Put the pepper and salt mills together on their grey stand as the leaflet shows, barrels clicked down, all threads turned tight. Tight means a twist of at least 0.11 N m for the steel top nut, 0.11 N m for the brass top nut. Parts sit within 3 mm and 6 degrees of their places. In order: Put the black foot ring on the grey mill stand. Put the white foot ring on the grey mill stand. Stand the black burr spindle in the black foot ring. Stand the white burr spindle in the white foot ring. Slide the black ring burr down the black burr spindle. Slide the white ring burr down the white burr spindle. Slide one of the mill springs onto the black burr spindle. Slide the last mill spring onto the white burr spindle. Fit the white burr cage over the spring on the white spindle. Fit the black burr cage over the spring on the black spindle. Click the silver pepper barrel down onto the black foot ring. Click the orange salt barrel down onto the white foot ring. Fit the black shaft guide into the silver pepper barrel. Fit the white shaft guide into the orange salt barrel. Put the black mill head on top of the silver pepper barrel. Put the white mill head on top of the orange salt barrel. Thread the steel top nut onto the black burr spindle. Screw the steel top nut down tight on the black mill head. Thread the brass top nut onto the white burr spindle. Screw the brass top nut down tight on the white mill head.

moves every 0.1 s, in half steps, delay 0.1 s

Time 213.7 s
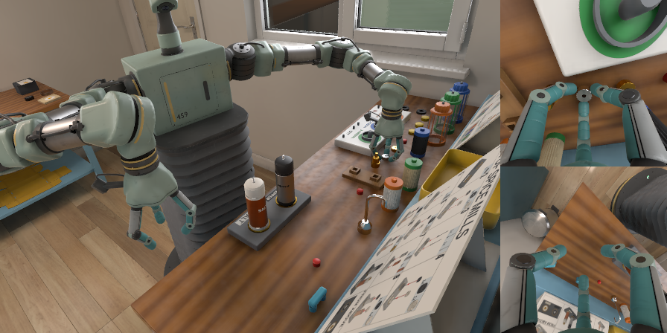C534 R445611365500600500552500586060t500462646i533519646m467519646e378565381 L596666491500600500544499590025t500520646i518490647m482490647e567593554

Lt500495500i495503500m504502500
Lt500498499i496502498m503502499
Lt500494497i492505495m508505496
Lt500490495i487508492m513508493
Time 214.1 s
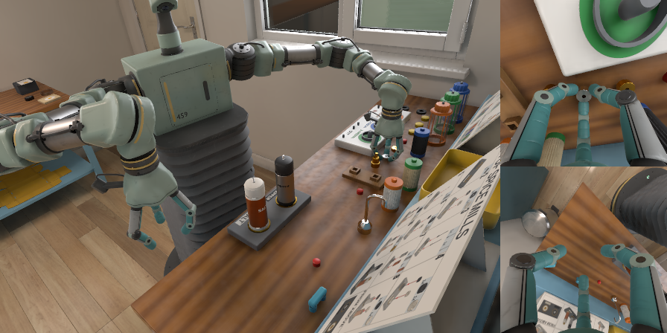C534 R445611365500600500552500586060t500462646i533519646m467519646e378565381 L596665491500600500544499590021t500518647i515491647m483491647e567593554

Lt500489495i486508492m514508492
L498484500i487508493
L496462500
L486434494500504500500
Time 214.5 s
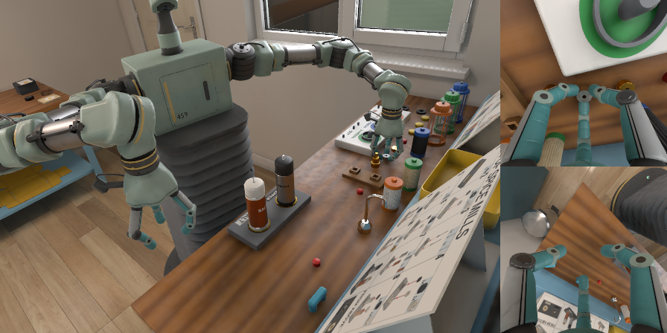C534 R446611365500600500552500586060t500462646i533519646m467519646e378565381 L596665491500600501544499590019t500517647i514492646m484491646e567593554

L468406483500510500500t500493497i491505496m509505496
L447394471500516500500
L427392461500520500500e508468480
L413400450500522500500t500492496i490506495m510505495
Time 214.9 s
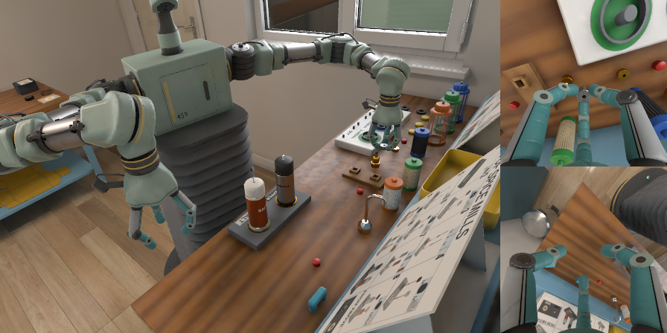C534 R445611365500600500552500586060t500462646i533519646m467519646e378565381 L591651488500600500549499587019t500517647i515491647m484491647e567589554

L401408444500522500500t500491496i489507494m512506494
L395416442500522500500t500490495i488508493m513507493
L389424440500524500500i487508493
L387430438500524502500m513508493
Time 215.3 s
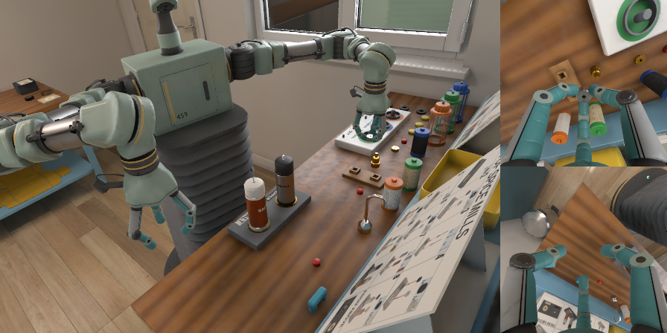C534 R445611365500600500552500586060t500462646i533519646m467519646e378565381 L576636479501600500559499581019t500517646i515492646m484491646e569585550

L387434436500524502500
L385436436500524502500
L383440436500524500500
L381442436500524500500
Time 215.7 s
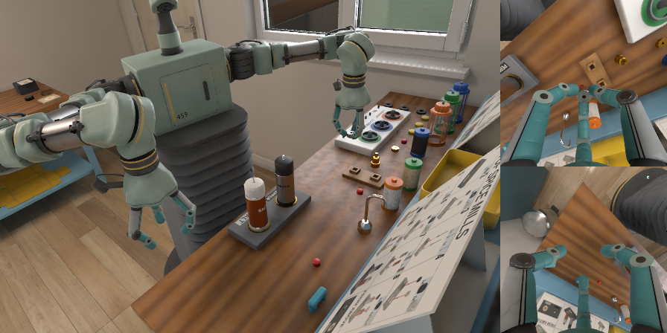C534 R445611365500600500552500586060t500462646i533519646m467519646e378565381 L557626468500600500570500572019t500517646i515492646m484491646e571581538

L381444434500522500500
L381446434500522500500
L381448434500524500500
L381450434500524500500
